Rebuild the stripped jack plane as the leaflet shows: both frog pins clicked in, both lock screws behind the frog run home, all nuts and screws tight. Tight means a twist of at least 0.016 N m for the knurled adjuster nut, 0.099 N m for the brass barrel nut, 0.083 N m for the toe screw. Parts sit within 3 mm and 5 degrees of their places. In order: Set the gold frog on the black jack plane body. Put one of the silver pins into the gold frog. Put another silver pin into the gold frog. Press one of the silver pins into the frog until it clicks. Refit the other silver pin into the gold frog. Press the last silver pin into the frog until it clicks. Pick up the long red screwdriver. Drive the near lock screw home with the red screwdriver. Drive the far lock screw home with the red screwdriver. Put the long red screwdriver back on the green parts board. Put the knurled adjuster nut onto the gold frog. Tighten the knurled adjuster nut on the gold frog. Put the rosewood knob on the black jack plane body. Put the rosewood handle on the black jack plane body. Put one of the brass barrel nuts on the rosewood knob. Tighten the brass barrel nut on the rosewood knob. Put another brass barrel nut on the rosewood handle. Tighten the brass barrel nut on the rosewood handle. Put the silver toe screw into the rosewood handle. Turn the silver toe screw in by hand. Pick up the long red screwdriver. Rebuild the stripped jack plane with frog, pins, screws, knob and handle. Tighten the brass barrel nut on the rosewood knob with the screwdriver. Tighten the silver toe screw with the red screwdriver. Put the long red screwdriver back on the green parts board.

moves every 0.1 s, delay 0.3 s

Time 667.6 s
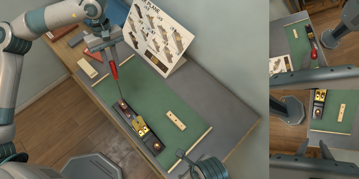C567 R551708250500600500576500565048e571665171 L480669343513594468413496451024e390638359

L507503474516501506500
L505504478513501504500
L503504484509501503500
L501503491
hold
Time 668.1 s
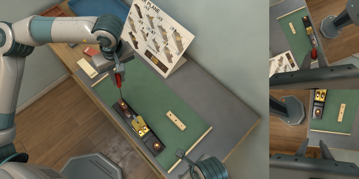C567 R552708250500600500576500565048e571665171 L485669332502600495412499452024e401625348

hold
hold
hold
hold
hold
L497499500
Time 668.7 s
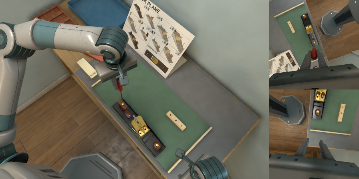C567 R551708250500600500576500565048e571665171 L486670329500600500412500452024e405622345

R497498500 L496500501
hold
hold
R498499500
hold
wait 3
